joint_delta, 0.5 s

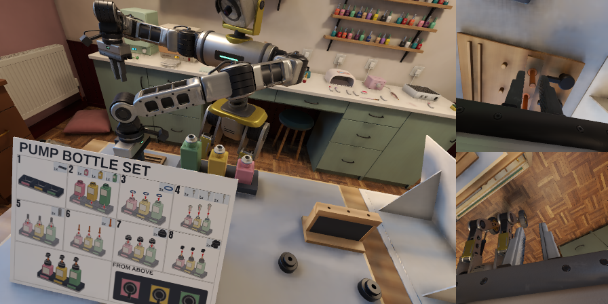R joints 94 89 -73 126 -77 107 -140, 300 -360 224, 0 0 -100, -1 -100 0, 23. L joints 93 -13 -116 42 -67 75 -20, 526 -69 69, 0 0 -100, 95 33 0, 23. Torso joints 384. Base. Camera 837 343 533, -73 -30 -62, -45 88 11

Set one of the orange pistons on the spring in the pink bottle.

L500500500499500501499482 B500500500
